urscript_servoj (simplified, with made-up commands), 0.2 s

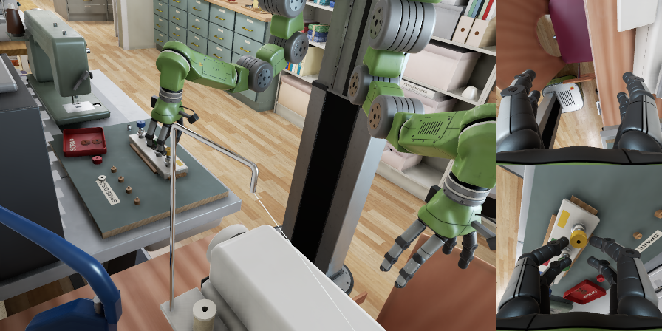R joints -8 -25 77 58 119 139 104, 477 -176 105, 7 -12 -99, 88 47 0, 30, tips 18 -23 147, 18 23 147, -18 21 146, -18 -21 146. L joints 53 -17 90 42 112 157 -137, 333 527 181, 0 0 -100, 96 -28 0, 126, tips 18 74 147, 18 -74 147, -18 -74 147, -18 74 147. Torso joints 677. Base. Camera 904 660 625, -58 -63 -52, -78 61 12
right: servoj([-0.1361, -0.4302, 1.3502, 1.0209, 2.0788, 2.4185, 1.8179])
right: rq_move(195)
right: set_thumb([0.018, -0.023, 0.147])
right: set_index([0.018, 0.023, 0.147])
right: set_middle([-0.018, 0.021, 0.146])
right: set_ring([-0.018, -0.021, 0.146])
left: servoj([0.9190, -0.2888, 1.5780, 0.7415, 1.9513, 2.7486, -2.3892])
left: rq_move(0)
left: set_thumb([0.018, 0.074, 0.147])
left: set_index([0.018, -0.074, 0.147])
left: set_middle([-0.018, -0.074, 0.147])
left: set_ring([-0.018, 0.074, 0.147])
set_torso([0.677])
set_base([0.000, 0.000, 0.0000])

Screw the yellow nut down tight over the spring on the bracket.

right: servoj([-0.1234, -0.4715, 1.3788, 1.0285, 2.1944, 2.3113, 1.4257])
right: rq_move(194)
right: set_thumb([0.018, -0.022, 0.147])
right: set_ring([-0.018, -0.023, 0.146])
set_base([0.000, 0.000, -0.0001])
